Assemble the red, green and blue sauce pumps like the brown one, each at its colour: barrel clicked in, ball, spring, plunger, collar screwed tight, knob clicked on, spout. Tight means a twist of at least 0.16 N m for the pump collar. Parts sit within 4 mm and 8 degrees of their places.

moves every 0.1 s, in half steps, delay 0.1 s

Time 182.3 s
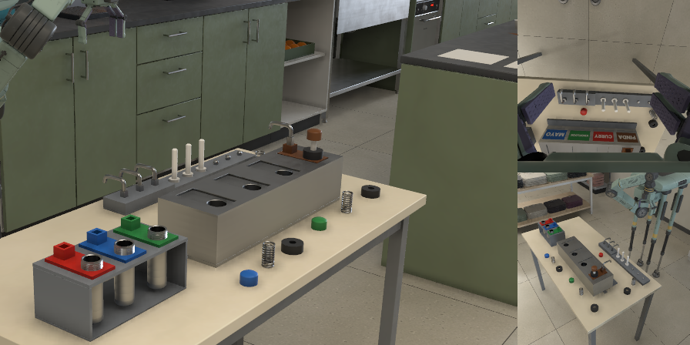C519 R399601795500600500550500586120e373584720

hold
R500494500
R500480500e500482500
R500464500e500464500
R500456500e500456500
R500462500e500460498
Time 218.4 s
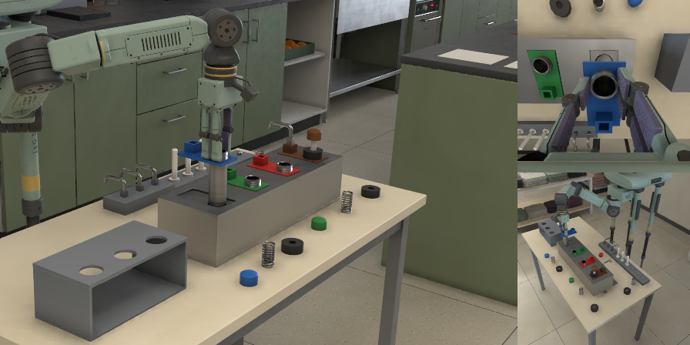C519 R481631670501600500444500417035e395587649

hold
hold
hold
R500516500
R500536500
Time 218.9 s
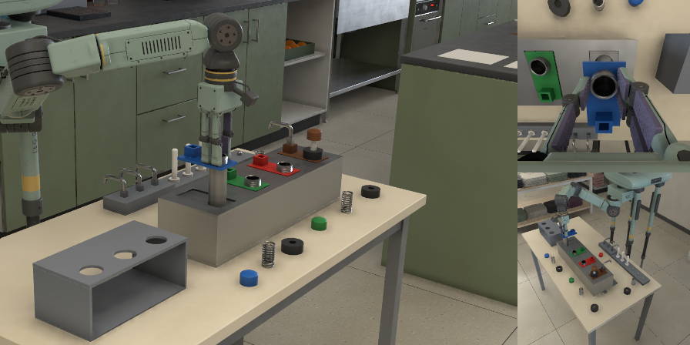C519 R481632670501600500444500417035e395588648

R500552500
R500556500
R500556500
R498552500
R498544500
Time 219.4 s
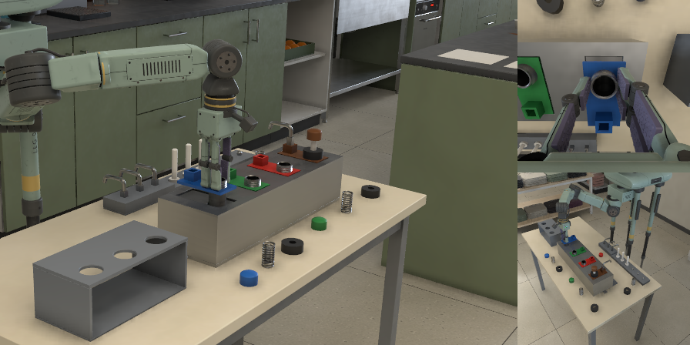C519 R481647670501600500444500417035e394593645

R500534500
R500526502
R500522502
R500530500
R500538498502498500500
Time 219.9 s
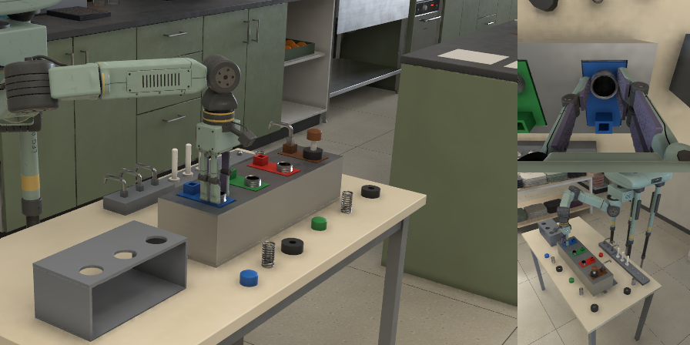C519 R481653670502600499444500417035e394597644

R500540498
R500534500
R500524500
R500512500
R500502500
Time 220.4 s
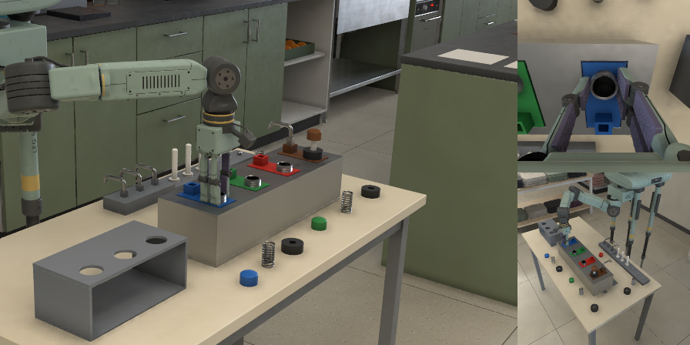C519 R481654670501600499445500417035e394597644

R500494500
R500492500
hold
hold
R500494500
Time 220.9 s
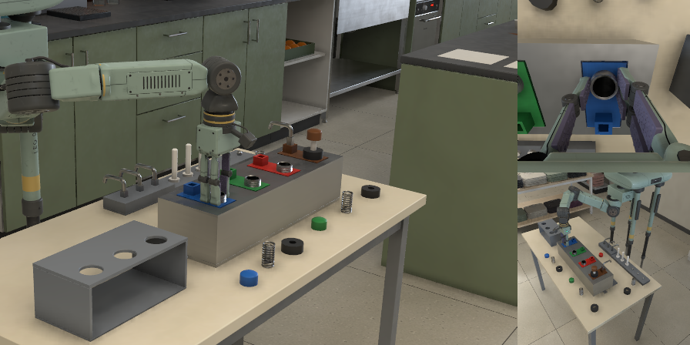C519 R481654670501600499445500417035e394597644

R500498500500500498515
R500500500
hold
hold
hold
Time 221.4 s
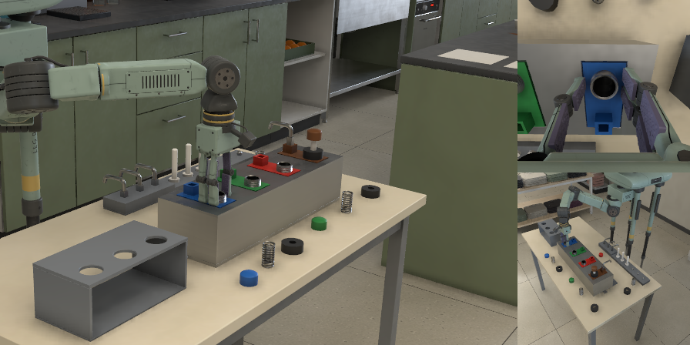C519 R481654670502600499445500417050e394597644

hold
hold
hold
R500476500
R500448500
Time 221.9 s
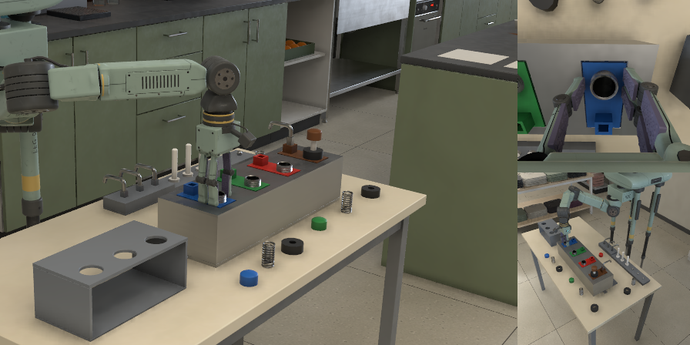C519 R481653670502600499445500417050e394597644

R500422500
R500408500
R500416500
R500438502
R500470500
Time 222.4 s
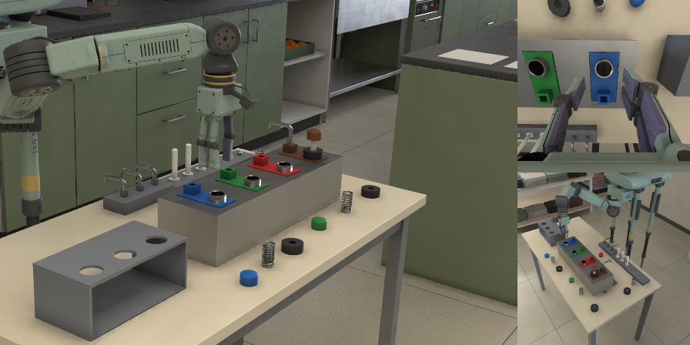C519 R481633670502600499445501417050e394589648

hold
hold
hold
hold
hold
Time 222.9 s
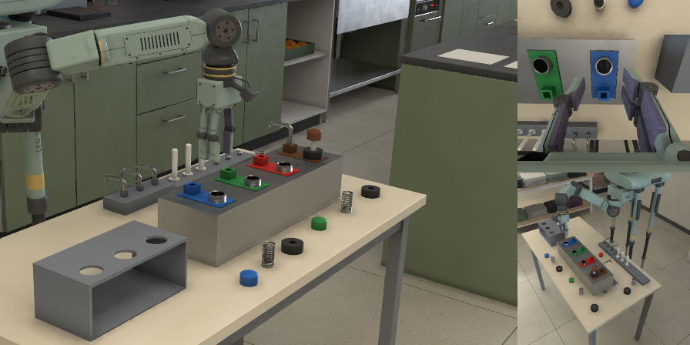C519 R481630670502600499445501417050e394587649

B500503500
B500509500
B500516500
B500522500
B500527500
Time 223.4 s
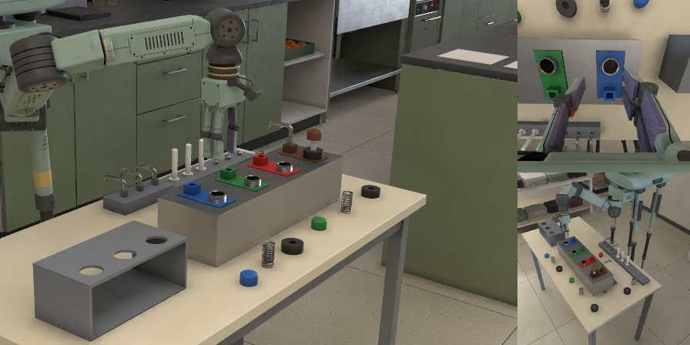C519 R484630674502600499445501417050e396587651

B500531500
B500535500
B500538500
B500540500
B500542500
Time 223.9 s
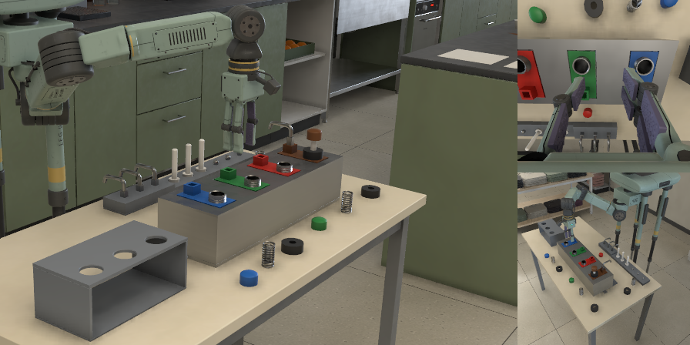C519 R494630689502600499445501417050e405587666

B500541500
B500539500
B500538500
B500534500
B500530500
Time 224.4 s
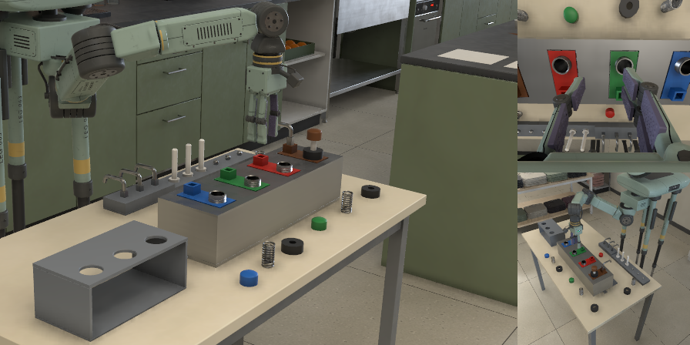C519 R506630707502600499445500417050e418587684

B500526499
B500521499
B500515500
B500509501
hold
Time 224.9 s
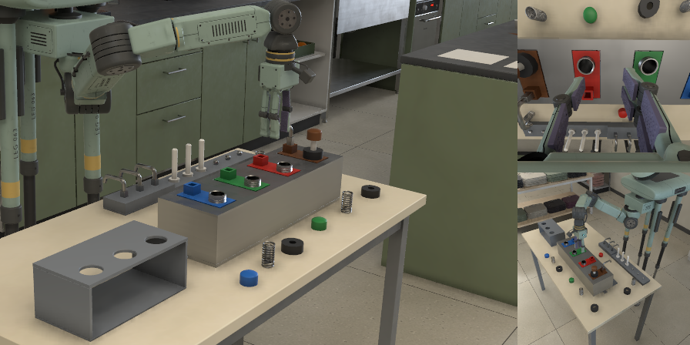C519 R512630717502600499445500417050e425587695

hold
hold
hold
hold
R497484514e506506500
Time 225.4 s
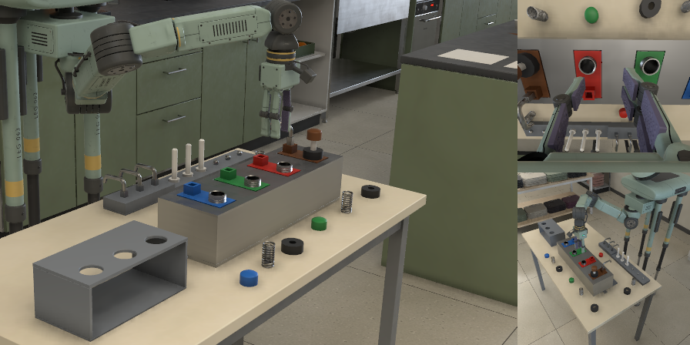C519 R512630717502600499445500417050e425587696

R492470535500500500482e512506501
R486476567e512500505
R481492593
R478506605500500502500e523502509
R478510605e532516506
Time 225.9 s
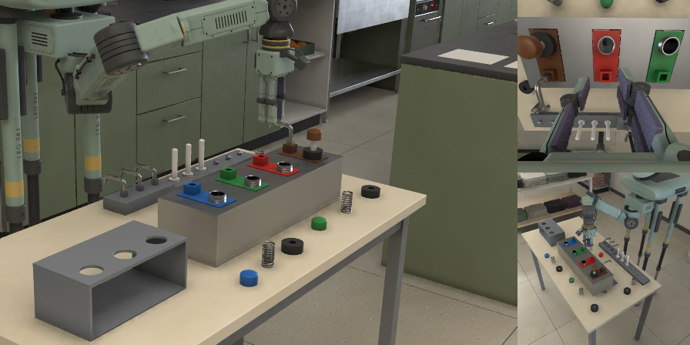C519 R509626733502600499445500417033e427587697

R478514605e535508512
R478514607
R476512610e543502522
R478512607e553516523
R480514605e552506531
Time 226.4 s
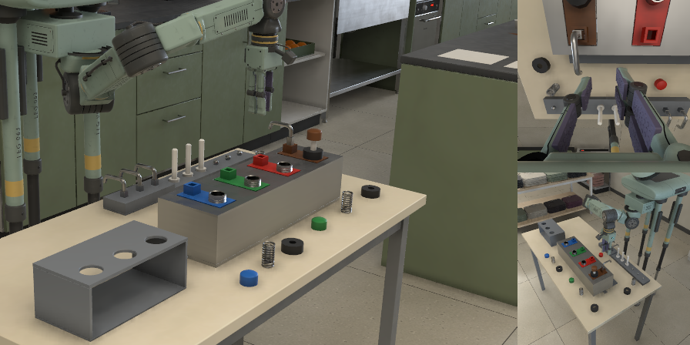C519 R503629762502600499445500417032e437588701

R478514605e550498537
R478512605e562514541
R478516605502500502500e565514546
R480522603e553500553
R478526603e559512557
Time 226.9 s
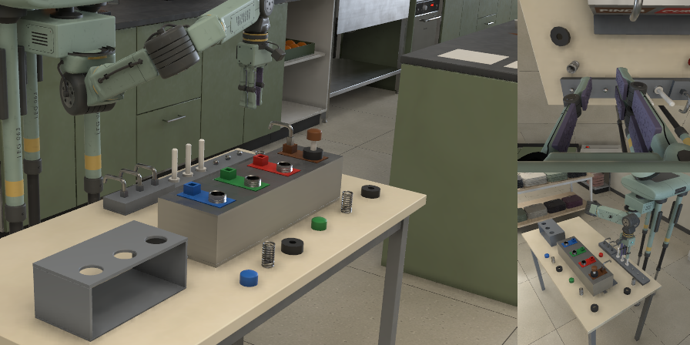C519 R497634791501600499445500417032e453590712

R478536601e565530558
R481548597e558524561
R483562585e545518556
R484574575
R489588557
